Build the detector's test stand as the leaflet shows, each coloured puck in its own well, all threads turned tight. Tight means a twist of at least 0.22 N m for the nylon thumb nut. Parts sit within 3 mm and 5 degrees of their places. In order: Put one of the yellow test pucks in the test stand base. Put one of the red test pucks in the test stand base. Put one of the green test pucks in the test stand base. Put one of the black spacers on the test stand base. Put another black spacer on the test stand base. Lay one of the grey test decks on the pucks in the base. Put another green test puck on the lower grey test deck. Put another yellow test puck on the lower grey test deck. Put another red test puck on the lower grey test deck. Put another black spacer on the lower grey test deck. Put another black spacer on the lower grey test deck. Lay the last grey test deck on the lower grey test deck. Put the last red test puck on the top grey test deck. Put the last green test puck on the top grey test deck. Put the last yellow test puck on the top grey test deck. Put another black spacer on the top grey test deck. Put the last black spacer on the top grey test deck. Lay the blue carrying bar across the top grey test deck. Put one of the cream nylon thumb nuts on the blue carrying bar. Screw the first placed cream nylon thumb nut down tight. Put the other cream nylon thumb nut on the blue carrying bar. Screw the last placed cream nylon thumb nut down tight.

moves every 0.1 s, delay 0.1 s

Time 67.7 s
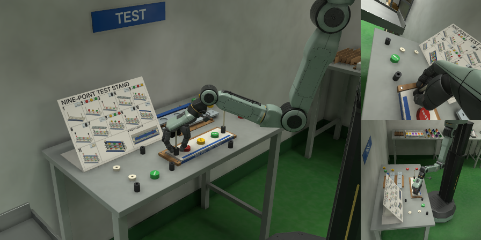C525 R499705613498600500400498500020t520537648i530577649m508576650r487551568e613668611

R500472500r500499507
R500461500r500499506
R500454501499502500500m501501500r500499505
R500451501499504499500
R499451503500506499500t500496500i500504500m500504500
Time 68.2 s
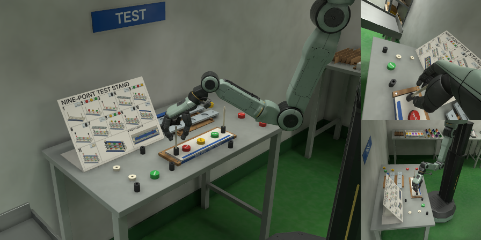C525 R499688613498600499400498502030t519531648i530581649m508581650r487549579e609667611

R499456508500508499500t500493500i500508500m500507500
R500466516500509499500t500490500i500510500m500510500
R500479525500508499500t500489500i500511500m500511500
R500492535500508499500t500490500i500509500m500509500
R500504543500509500500
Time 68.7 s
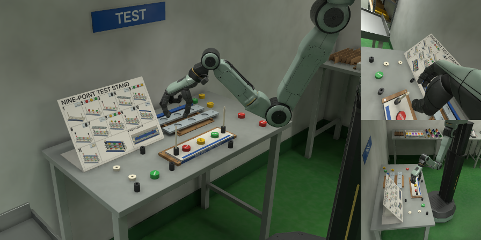C525 R499667620498600499401498516051t519521648i530591650m508592650r487549580e598663613

R500512548501510500500
R500516549501511499500
R500517548500511500500
R500517548501511500500
R501517548501511500500
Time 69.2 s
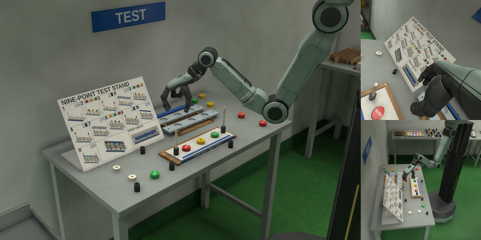C525 R498673645499600499406499535063t519515648i530597650m508597650r487549580e598663620

R500517548501511500500
R500517548501511500500
R500517549501511500500
R500517549501511500500
R500517548501511500500
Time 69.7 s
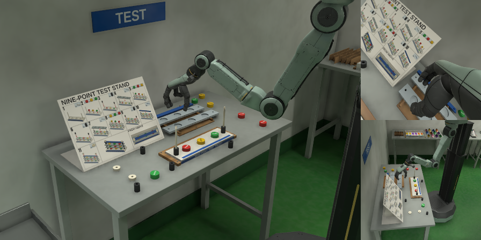C525 R499683672500600499416500554063t519515648i530597650m508597650r487549580e597662627

R500517547501510500500
R500516547501510501500
R500516543501510501500
R500515537501509500500
R499514531501507500500
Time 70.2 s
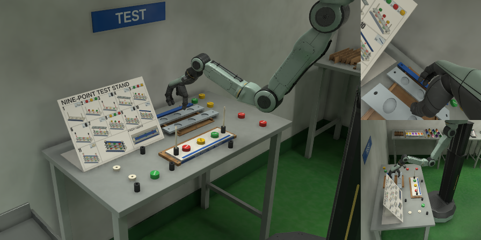C525 R499692698500600499428501569063t519515648i530597650m508597650r487549580e593658636

R499513524501505500500
R499512516
R500511509
R500507504
hold
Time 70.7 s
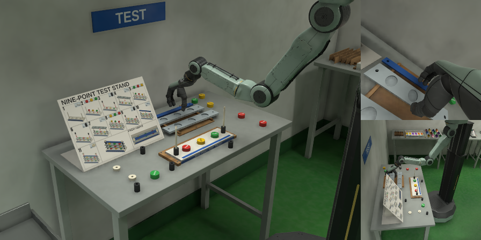C525 R499699710500600499433501574063t519515648i530597650m508597650r487549580e591655641

hold
hold
R500509499
R501517498
R501519498
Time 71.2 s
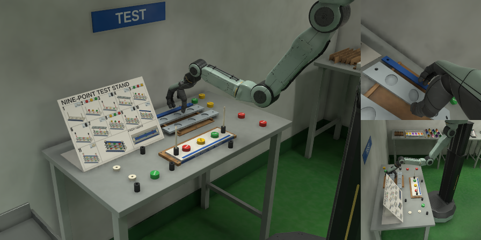C525 R499704710500600500433500574063t519515648i530597650m508597650r487549580e591656640

R500516499
R501513499
R501509499
hold
R500502500
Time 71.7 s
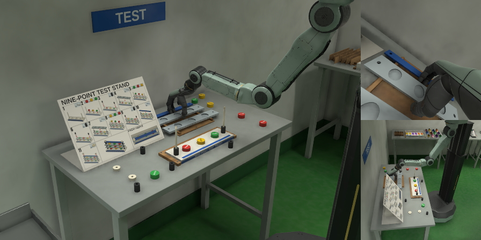C525 R499710710500600500433500574063t519515648i530597650m508597650r487549580e592656640

R502502498m500501500
R504502495
R503502496
R501502499
hold
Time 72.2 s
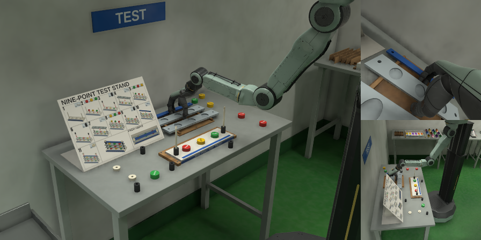C525 R500711709500600500433500574064t519515648i530597650m508598650r487549580e593657639

hold
Rt500502500i500499500m500498500
Rt500506500i500495500m500495500
Rt500509500i500492500m500492500
Rt500510500i500489500m500490500
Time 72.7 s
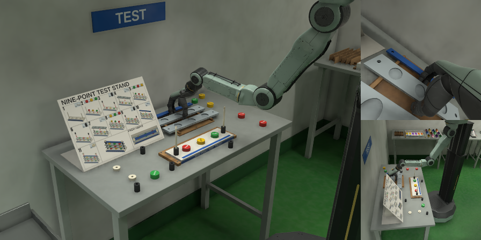C525 R500711709500600500433500574057t519518648i530595650m508595650r487549580e593657639

Rt500501500i500501500m500500499
Rt501513498i500497499m500496498r500500497
Rt502526495i499491499m499491497r500500496
Rt503530493i499486498m499487497
Rt503531492i499483497m499483496r500500497
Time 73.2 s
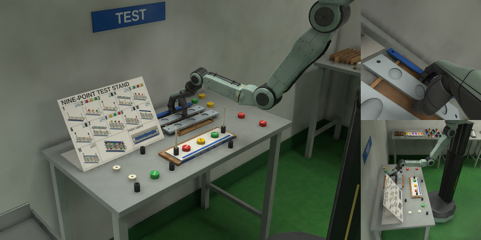C525 R500711709500600500433500574051t520523648i531592650m508592649r487549576e593657639

Ri499482497r500500497
Rr500500497
Rt502531492i498483497r500500497
Rr500501497
R500498500
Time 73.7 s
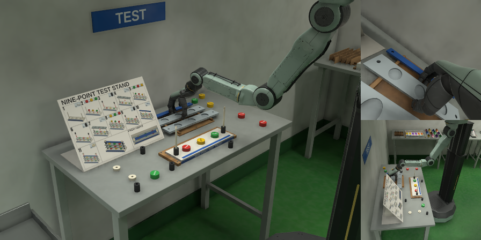C525 R500711709500600500433500574050t520523648i531591650m508591650r487549572e593657639

R500489500r500501497
R501477499
R502463497
R506455494r500502498
R513456487
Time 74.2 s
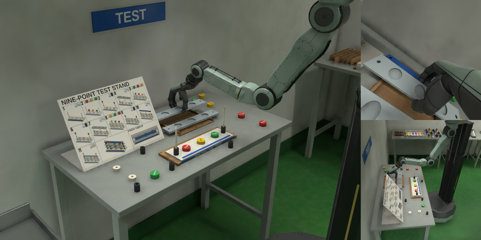C525 R501699708500600500433500574050t520523648i530591650m508591650r487550568e593657639

R520461479
R527470471
R533478466500499500500
R535483463
R534486460499499499500
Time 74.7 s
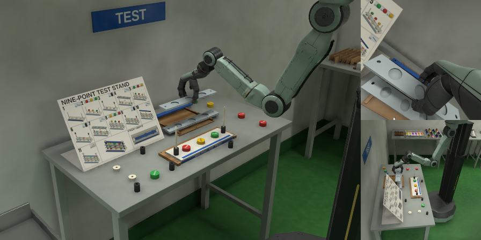C525 R517681692498600501433498574050t520522648i530591650m508591650r487552567e604664629

R528487457
R522487454
R514486450499499499500
R507486448
R500487448
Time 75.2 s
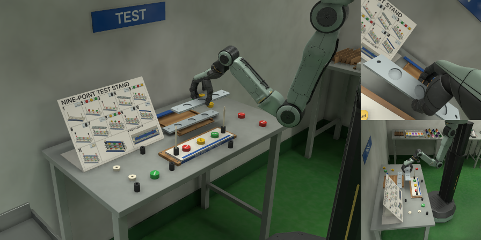C525 R527674669499600501432499573050t520522648i530591650m508591650r487552567e614667619

R496489450499499499500
R495492454
R495495459
R496502467
R498507476
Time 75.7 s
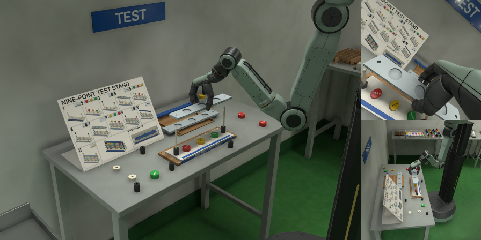C525 R525670644499600501431499573050t520522648i530591650m508591650r487552567e614668613

R499510486
R499510495
R500506499
hold
hold
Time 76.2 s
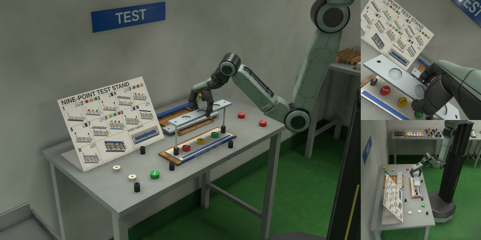C525 R525674639500600500431500572050t520522648i530591650m508591650r487552567e617669611

R500500500
R500502500
R500504500t501531492
R501505500
R501504500
R500504500
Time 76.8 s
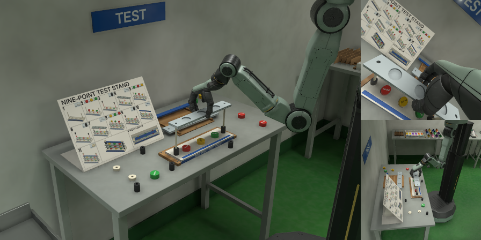C525 R525676638500600500431500573050t519523648i530591650m508591650r487552567e619669611

R500504500
R500504500
R500503500
hold
hold
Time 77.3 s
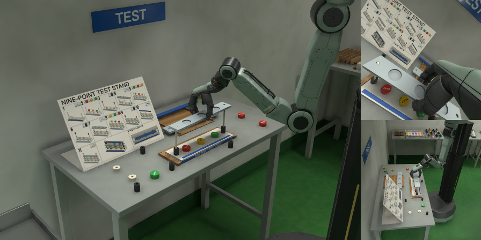C525 R525679638500600500431500573050t519523648i530591650m508592650r487552567e620669611

R500501500
R500508500
R501518500
R501526500
R501532500
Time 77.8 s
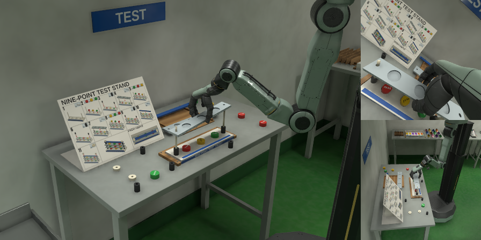C525 R525682638500600500431500572050t519522648i530591650m508591649r487552567e622669610

R502534500
R500528501t502519495i499485497m500494499
R501531499t502510499i500491499m500499501
R501537499496500500500t501504500i500495500m501502502
R501540498t501501501i500498501m501505503
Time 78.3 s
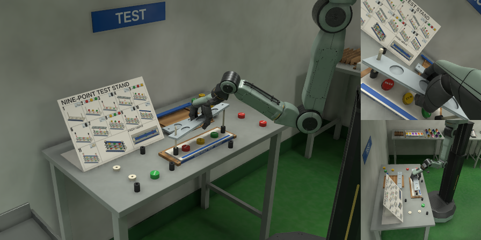C525 R525691639498600506431494572021t519537646i530581649m507575646r487552566e628669610

R502543497t501500501i500500501m500506502
R495503502499500499500m500504501
hold
Rt501506499i500495499m500497500
R503500499
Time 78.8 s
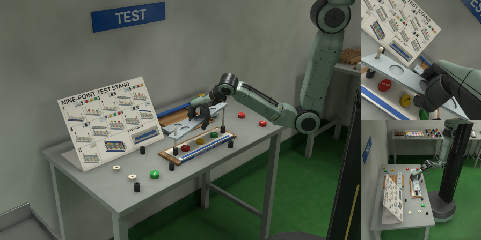C525 R523692640500599510430492571029t520534648i530582650m508581649r487552566e627670610

hold
Rt500502500i500497500
Rt500501501i500498500m500501501r500499502
Rt500501500r500498504
Rt502510498i499494499m500498499
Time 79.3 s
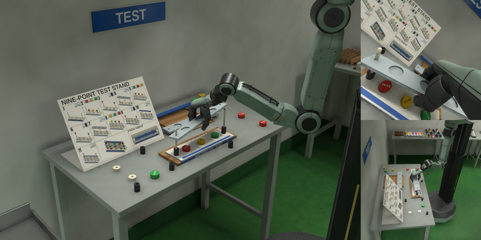C525 R523692640499600508431493572027t519534648i531582650m508578649r487552567e627670610

Rt503518495i499490498m500494498
Rt503520494i499488497m500493497r500501500
Ri499486497m500493498r500502499
Ri498486496m500495498r500501498
hold
Rr500500499
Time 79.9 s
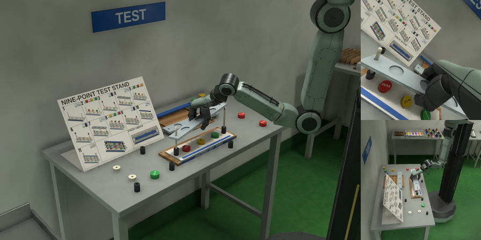C525 R523692640498600508431493572020t520538647i530580649m508573647r487551569e628670610

hold
R500501500498500501500
R500501499499500502500
R500500499500501503500
R500500499501501503500
R500499499502500503500
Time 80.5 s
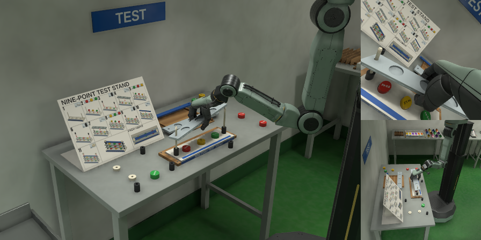C525 R523692640496599511431489571019t520538647i530580649m508573647r486552569e630670609

R500498499502500504500
R501497500501501504500
R501496499500501504500
R501496499500501505500
R501497499500501505500
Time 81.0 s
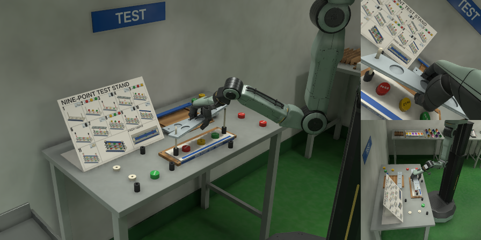C525 R523691640490598515432482571017t520540646i530579649m508572647r486552568e634670609

R501497499500501504500
R501497499500501503500t501514497m500498500
R501497499499501503500
R501498500499501503500
hold
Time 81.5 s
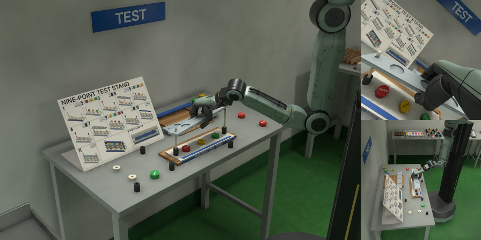C525 R524690639486598515434479572016t520541646i530579649m508572647r486552568e636670609

hold
R500499500
R500498500
R500497500
R501496499
R501496499
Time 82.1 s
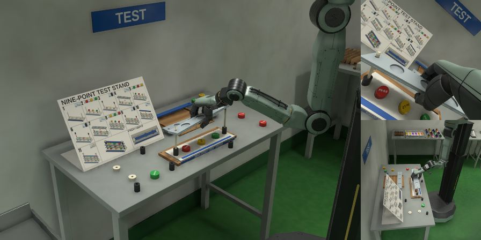C525 R524689639485598516434478572015t520541646i530579649m508572647r486552568e636670609

R501496499500501502500
R501496499500502503500
R502496498499502503500t500512497
R502496498
R502496498499501502500
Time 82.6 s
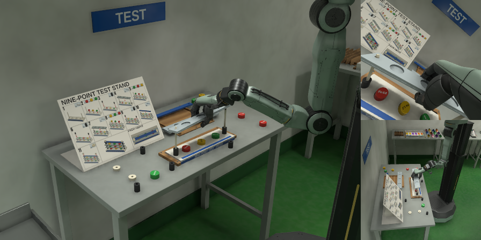C525 R524688639483597517437476574014t520542646i530579649m508572647r486552568e637670609

R502497499499502502500
R502498499
R501499499499501501500
hold
hold
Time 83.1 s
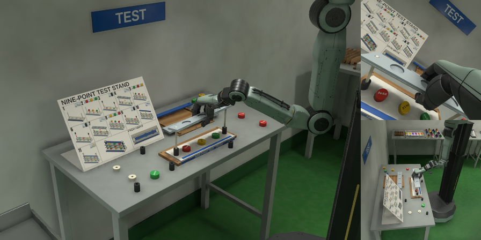C525 R525687638481597517439475575014t519542646i530579649m508572647r486552568e638670609

R501498499
Rt501508498i500493499m500500499r500500499
R501499499499501501500t501505499i500494500m500501500
Rt500503500i500495500m500502501
Ri500494499m500501501
hold
R500500500500500499500t501502500
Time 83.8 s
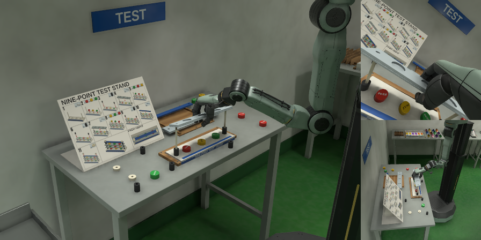C525 R525687638481597517440475576014t519542647i531578650m508573648r486552567e638670609

Ri499495500
Rt501502500
R500500500i499497499
Rt500501500i500498499
R501500500501500500500t500501500i500500499
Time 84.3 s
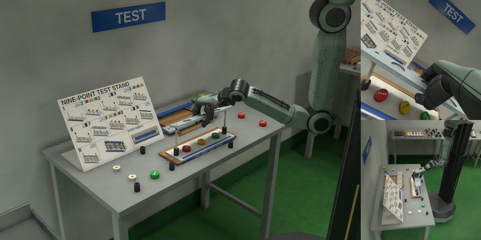C525 R525687638482597517440475576016t519541647i531577650m508573648r486552567e638670609

Rt500500499m500501500
Rt500499500i500500499m500502500
Ri500501500
Rt500498500i500503500m500503500
Rt500498500
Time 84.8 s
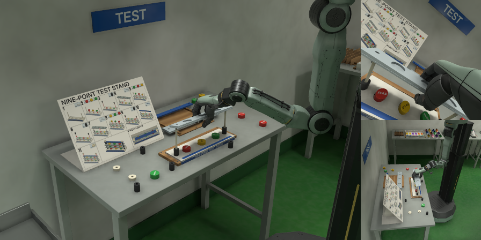C525 R525687638482597518440475576019t519539647i531579649m508574648r486552567e638670609

Ri500502500
hold
Rt501498500i500501500m500501500
R500499500498499498500t501493500i500503500m500505501r500498504
R500499499496499497500i500501500m500504501r500498506
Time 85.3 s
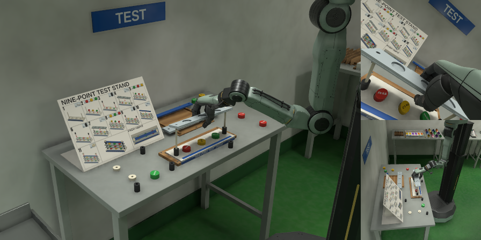C525 R525687638482597518440475576024t519536648i531582649m508577648r486552567e638670609

R501498500496499496500t500493501i500504501m500506502r500499506
R501496500496499496500t500495501m500505501r500499507
R501495499496498495500t500494501i499505500m500507501r500499506
R501494499495498495500
R501494500495499496500t501496500i499504500m500504500r500500502
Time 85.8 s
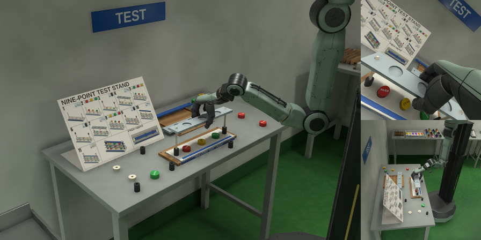C525 R526686637489599510436485575043t519525649i531588650m508586650r487549577e633670609

R500493500496498496500i500503500r500500501
R500493500496498495500t501497500i500503500
R500494500496499496500
R500496500497499497500t500501500
R500498500498499498500i500499500
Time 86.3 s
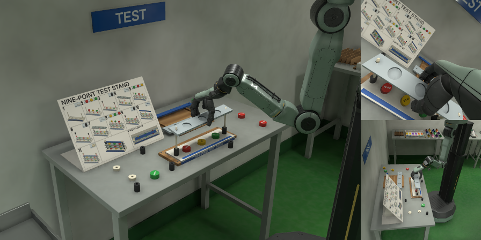C525 R526683637497600501433497574053t520520649i530594650m508591650r487549579e626670610

Rt499503500i500498500m500499499
R501499500
Ri500499500m500498499
Rt500505499i500497499m500496499r500500499
R500499500t501508499i500496499m500495499r500500496
hold
Ri500496500r500500496
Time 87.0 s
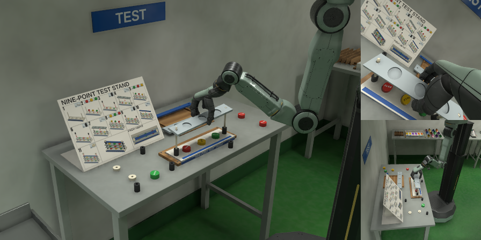C525 R526683637499600499433500574049t520523649i531593650m508590650r487549578e624670610

Rr500500497
R500499500r500500497
Rr500501497
Rt500506499i500497500r500501497
Rt500505500i500498500
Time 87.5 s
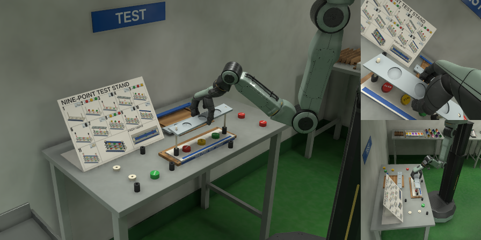C525 R526682637499600499433500574049t520523649i531592650m508590650r487549572e624670610

R500499500499500499500t500504500m500497500r500501499
R500500501497500498500m500498500
R500502501495500498500t500503500i500498500r500500501
R500504501494500498500t501502499r500499502
R500505501495500498500i500499500m500499500r500499503
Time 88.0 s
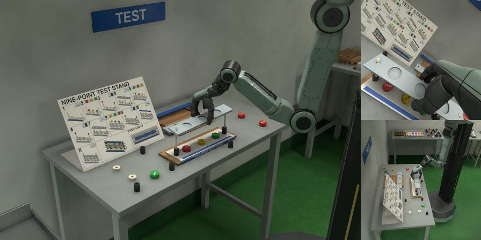C525 R526683637501600495433505574049t520523649i531592650m508590650r487550570e622669611

R500506501496500498500r500499503
R500509501496500498500r500500503
R500512500497500499500t500504499i499498499m500498499
R500513500t500505499r500500499
R500513500499500500500t500506500i499497500r500501498
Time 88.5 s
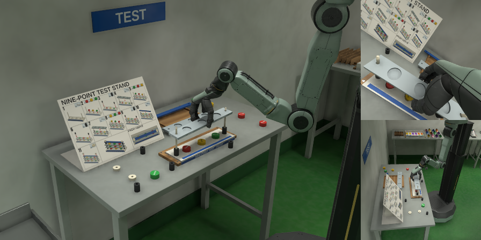C525 R526688637505599486433513573049t520523648i531593650m508589650r487549575e621669611

R500513500t500507500i500496500m500497500r500500497
R500515501m500498500r500501497
R500514501m500498500r500501497
R500513500t500503500i500497500
R500512500t500502500i500498500m499500500r500500501
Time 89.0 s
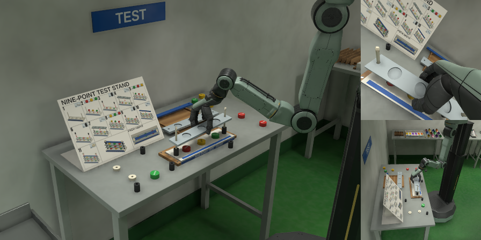C525 R526696637505599485433514573045t520525649i531592650m508586650r487550571e625670611

R500510500m500501500r500499503
R500509500t500501499r500499504
R500507500i500499500r500499503
R500506500r500499503
R500504500t500501500
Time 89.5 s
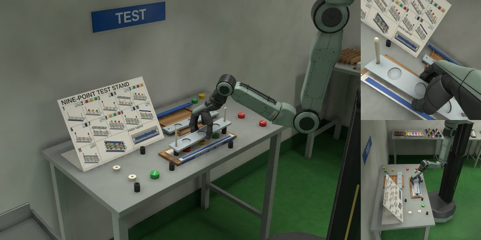C525 R526702637505599485433514573047t520524649i531592650m508587650r487550574e627670610

R501503500r500500502
R501502500r500500502
R500501500
hold
hold
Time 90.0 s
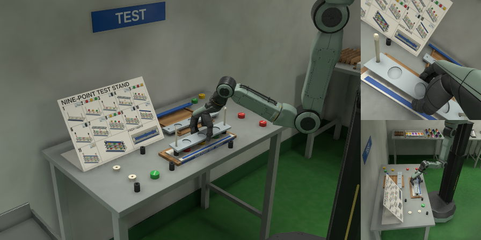C525 R526703637505599485433514573048t520523649i531592651m508587650r487549577e628670610

Rt500501500
Rt500501500i500500501
Rt500499500i500501500m500501500
hold
Rt500498500i500501499m500502500
Rt500498500i500502500m500502500
Rt500495500i500505500m500505500
Rt500492500i500508500m500510500r500500501
Rt500492500m500511500r500500502
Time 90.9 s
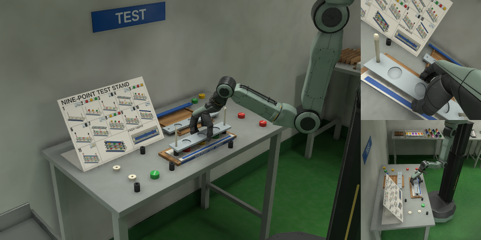C525 R526703637505599485433514573054t520520649i531595650m508591650r487549577e628670610

Rt500495500i500503500m500509500
Ri500499500m500503500
Rm500499500
R500499500502500500500
R498498500506500501500
